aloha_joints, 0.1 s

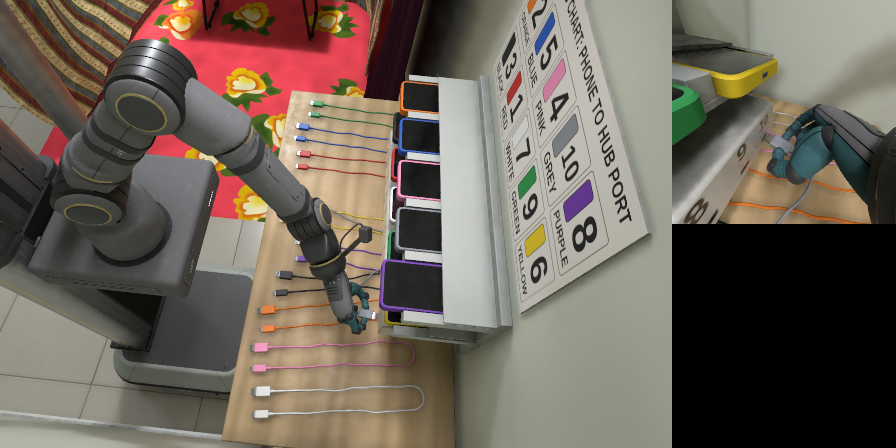R joints -11 31 -11 120 85 -36 13, 525 -109 67, 61 -5 -79, -4 -100 3, 6, tips 15 26 90, 15 52 91, 5 38 53. Torso joints 528. Base. Camera 459 -325 832, -1 46 -89, 99 10 4
[-0.199, 0.539, -0.197, 2.091, 1.488, -0.631, 0.227, 0.08, 0.015, 0.026, 0.090, 0.015, 0.052, 0.091, 0.005, 0.038, 0.053, 0.528, 0.000, 0.000, 0.000]

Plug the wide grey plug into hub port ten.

[-0.199, 0.548, -0.196, 2.081, 1.492, -0.632, 0.225, 0.00, 0.016, 0.032, 0.088, 0.016, 0.047, 0.089, 0.005, 0.038, 0.053, 0.528, 0.000, 0.000, 0.000]
